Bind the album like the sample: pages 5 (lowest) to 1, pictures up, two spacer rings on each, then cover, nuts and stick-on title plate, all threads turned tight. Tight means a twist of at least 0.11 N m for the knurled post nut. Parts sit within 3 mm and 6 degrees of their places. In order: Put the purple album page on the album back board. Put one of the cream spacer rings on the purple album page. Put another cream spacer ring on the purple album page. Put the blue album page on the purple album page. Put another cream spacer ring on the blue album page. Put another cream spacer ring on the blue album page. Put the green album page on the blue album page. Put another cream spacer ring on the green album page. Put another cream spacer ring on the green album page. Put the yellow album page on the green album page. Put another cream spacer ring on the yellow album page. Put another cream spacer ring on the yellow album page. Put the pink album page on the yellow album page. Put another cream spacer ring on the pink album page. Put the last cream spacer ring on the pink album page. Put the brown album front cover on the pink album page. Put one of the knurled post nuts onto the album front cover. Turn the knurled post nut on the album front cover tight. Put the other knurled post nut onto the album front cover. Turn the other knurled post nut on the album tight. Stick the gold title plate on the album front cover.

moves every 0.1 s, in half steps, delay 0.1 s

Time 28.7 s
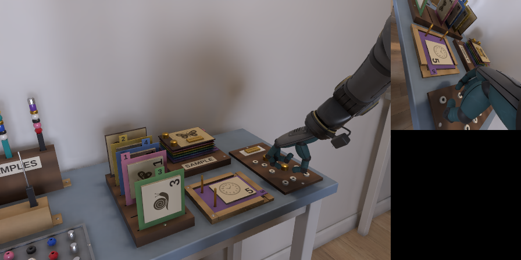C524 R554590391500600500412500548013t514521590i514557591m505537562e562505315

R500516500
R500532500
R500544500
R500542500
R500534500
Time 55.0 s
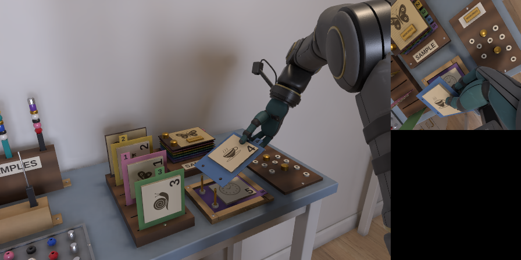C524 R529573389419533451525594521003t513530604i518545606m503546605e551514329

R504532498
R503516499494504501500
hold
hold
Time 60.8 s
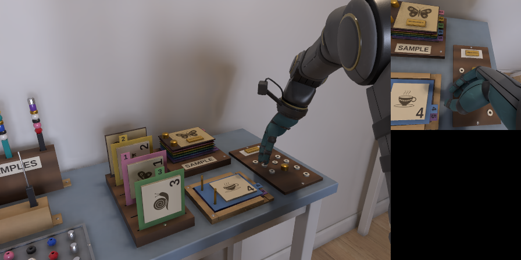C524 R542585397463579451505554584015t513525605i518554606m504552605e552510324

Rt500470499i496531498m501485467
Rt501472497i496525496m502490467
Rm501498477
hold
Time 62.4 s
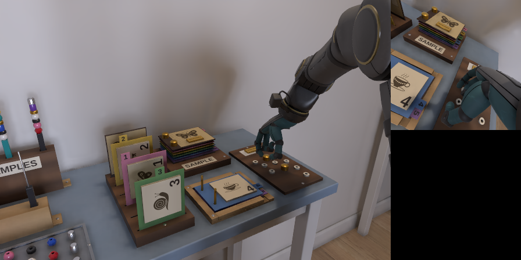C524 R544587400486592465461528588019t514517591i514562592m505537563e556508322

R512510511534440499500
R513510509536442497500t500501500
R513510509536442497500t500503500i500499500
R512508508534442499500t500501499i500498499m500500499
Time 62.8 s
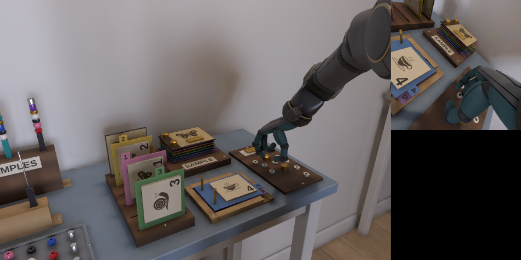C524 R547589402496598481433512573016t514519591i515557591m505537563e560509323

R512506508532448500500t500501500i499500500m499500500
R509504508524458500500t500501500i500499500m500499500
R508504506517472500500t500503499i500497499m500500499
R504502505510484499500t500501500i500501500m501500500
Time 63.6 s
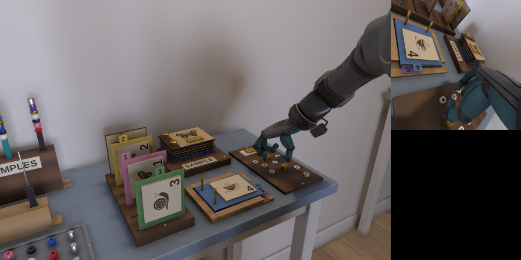C524 R549591404500600501412500548013t514521590i514557591m505536562e563510324

R501516498
R501532498
R501542498
R500542500
R500532500
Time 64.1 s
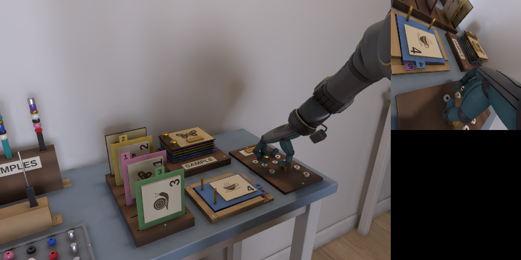C524 R549595404500600500413500548013t514521590i514557591m505536562e564511326

R500526500
hold
hold
hold
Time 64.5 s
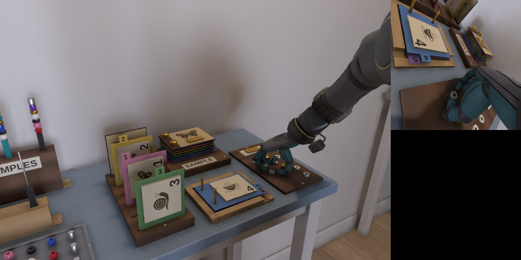C524 R549599404500600500413500549013t514521590i514557591m505536562e565512327

Rt500503500i500498501
Rt500505500i500496501
hold
Ri500495500
Ri501495500
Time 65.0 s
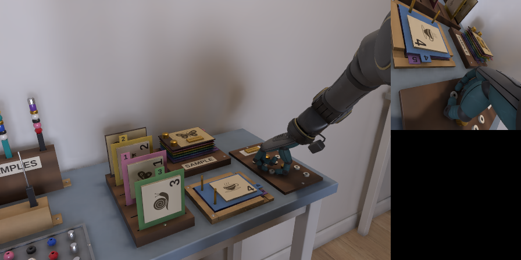C524 R549599404500600500413500549007t514526590i515553591m505536562e565512327

R500502500t500501500i500495500
Rt500502500i500496500
Ri500496500
Rt500500499i500499499m500500499
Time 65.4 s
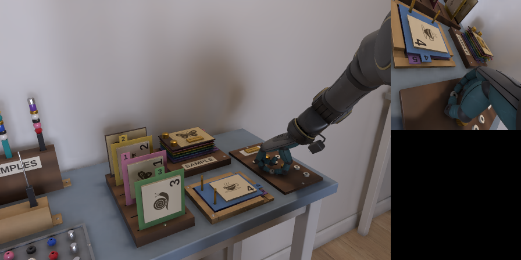C524 R549599404500600500413500549003t514527591i515549591m505536562e565512327

Rt501502498i501498498m500500497
hold
Rt501504499i501496499m500500497
Rm500500497
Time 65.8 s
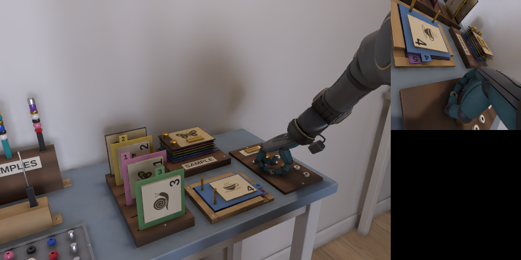C524 R549599404500600500413500549003t515527590i516549591m505536559e565512327

hold
Rt500503499m500500497
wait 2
R500494500m500501498
R498486499
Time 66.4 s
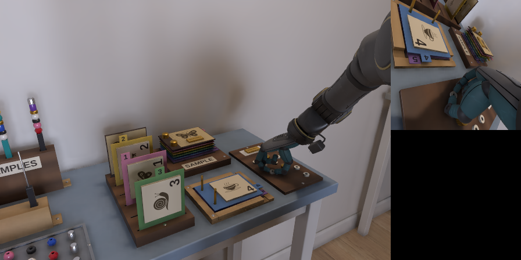C524 R549599404500600500413500549003t515527590i516549591m505537556e565512327

R493474496
R483466489
R462460470500496500500
R440458450500492500500
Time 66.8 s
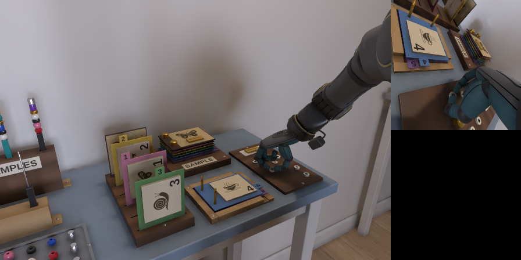C524 R548595403500600500413500549003t515527590i516548591m505538554e563510324

R415462429498490499500
R401466419498488499500
R393472411498488499500
R392476410499488502500
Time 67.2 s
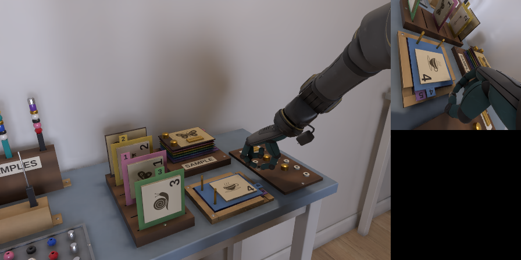C524 R534589391500600500410500544003t515527590i516548591m505538554e559503313

R397482413499490502500
R406486422499492502500
R424492437
R445494453
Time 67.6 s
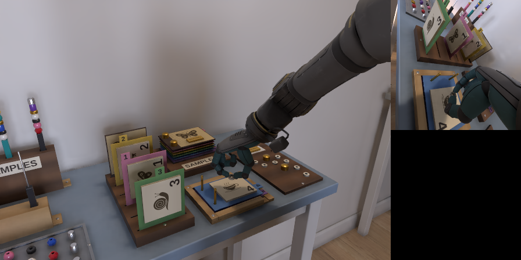C524 R517586377500600500408500539003t515527590i516548591m505538554e556500302

R469498474
hold
hold
hold
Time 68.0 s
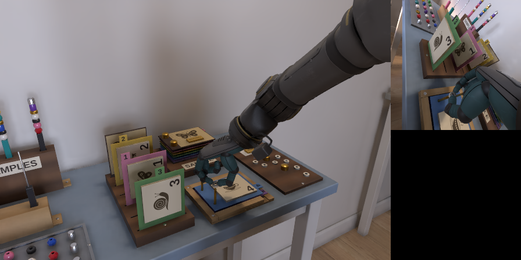C524 R512586372500600500408500538003t515527590i516548591m505538554e555500300

R500504500
R498508499
R499512497
R500514500
R500514500
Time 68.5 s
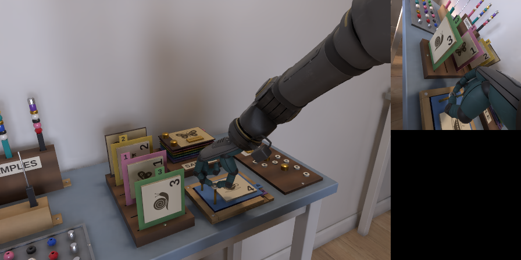C524 R512587372500600500408500538003t515527590i516548591m505538554e555500301

R500516500
R500522500
R500532500
R499538502
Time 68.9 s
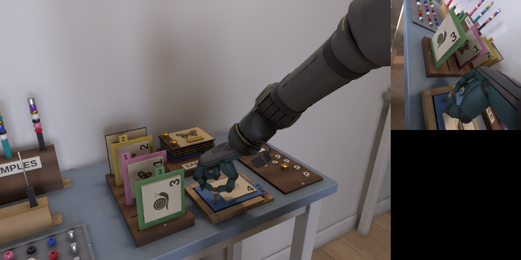C524 R512590372500600500408500538003t515527590i516548591m505538554e555500303

R499536502i500497499
R500526500t500501500i500499500
Rt500499500i500501500
Ri500502500
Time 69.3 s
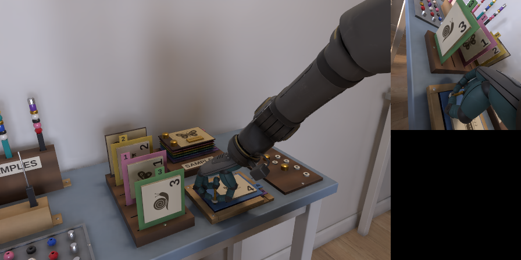C524 R512596372500600500408500538004t514527590i516548592m505538554e555501306

Rt500498500i500503500
Rt500497500i500503500
Rt500497500i500503500
Rt500499500
hold
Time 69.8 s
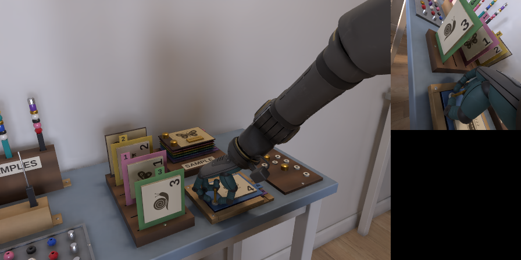C524 R512596372500600500408500538009t514524590i516553591m505538554e555501306

hold
R501478503t500497500i499504500m500499503
R501458503m500499505
R506442506t500498500i499504500m500500506
R515444510m500500505
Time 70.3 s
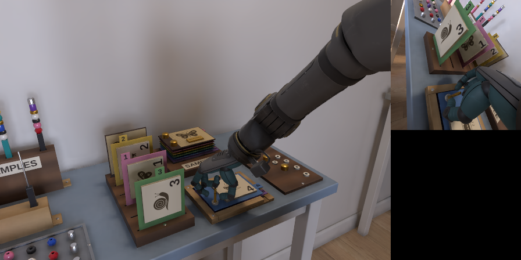C524 R512591372500600500408500538012t514521590i515556592m505537559e555500303

R539462528500502500500
R567484547500504500500m500500502
R595500566500508500500
R614510577500508500500
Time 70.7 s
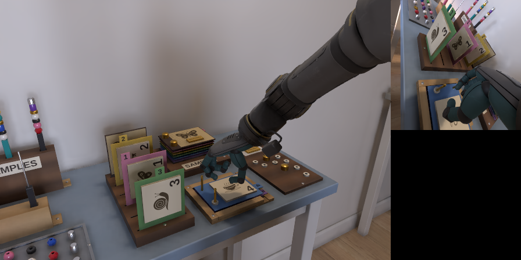C524 R523586380500600500409500540013t514522590i515557592m505537562e556500304

R625512579500510500500
R631514578500510500500
R634514573500510500500
R636514567501510498500
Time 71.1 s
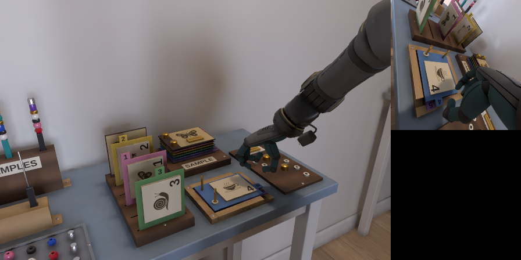C524 R542588391499600500411499545013t514522590i515557592m505537562e561504314

R633514556501508498500
R625512543501506498500
R604508524
R577504511
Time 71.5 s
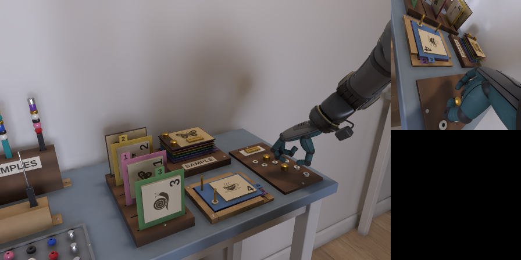C524 R563590399500600500412500548013t514522590i515557592m505537562e567509322

R545502501
hold
hold
hold
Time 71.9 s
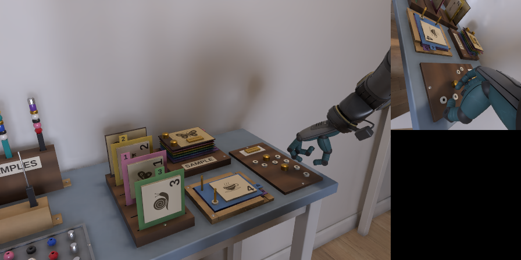C524 R568591400500600500412500548013t514522590i515557592m505537562e569510323

hold
hold
hold
R497498501
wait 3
R499516502
R499532502
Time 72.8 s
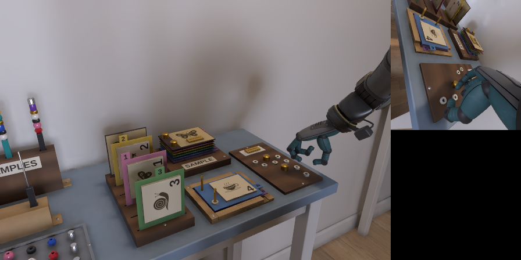C524 R568591400500600500412500548013t514522590i515557592m505537562e569510323

R500544500
R502542501
R502534501
R502524501
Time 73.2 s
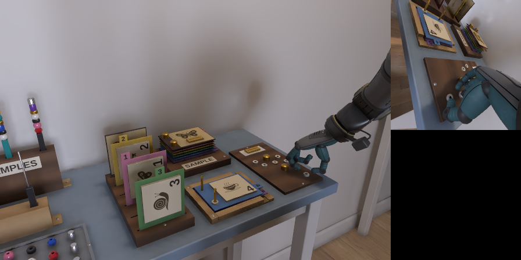C524 R568598400500600500412500548013t514522590i515557592m505537562e570512326

R500514500
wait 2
Rt500502500i500498500
Rt500505500i500496500
hold
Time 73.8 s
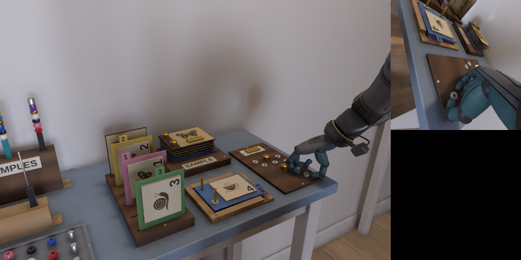C524 R568599400500600500412500548010t514523590i515556591m505537562e570513326

Ri500496501
Ri500496501
Rt500501500i500496500
Rt500502500i500495500
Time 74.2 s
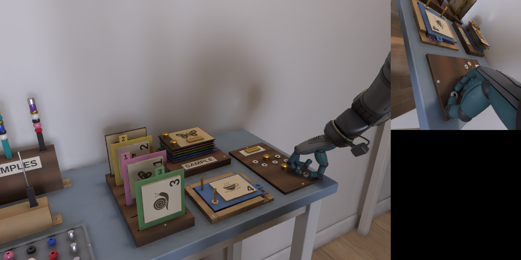C524 R568599400500600500412500548005t514527590i515552591m505537562e570513326

Rt500502500i500496500
Rt500499500i500500501
Rt500501499i500499499m500500499
Rt501502498i501498498m500500497
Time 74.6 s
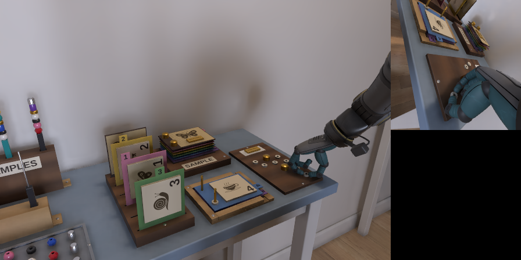C524 R568599400500600500413500548004t514527590i515549591m505537562e570513326

Rt501504499i501496499
Rm500500497
Rm500500497
hold
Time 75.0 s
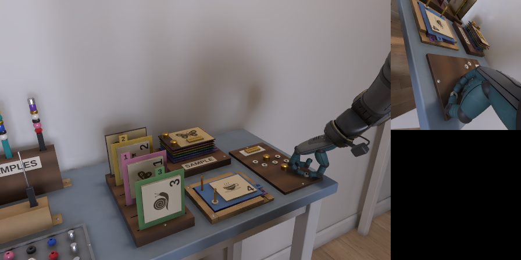C524 R568599400500600500413500548003t515527590i516549591m505537559e570513326

Rm500500497
hold
R499498502
R500490500
R493480500
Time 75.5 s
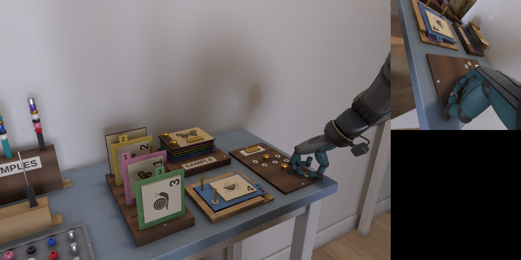C524 R568599400500600500413500548003t515527590i516549592m505537555e570513326

R483468496t500504498i500496498m500501499
R458464491500498500500
R427460482500496500500
R396464476500492500500
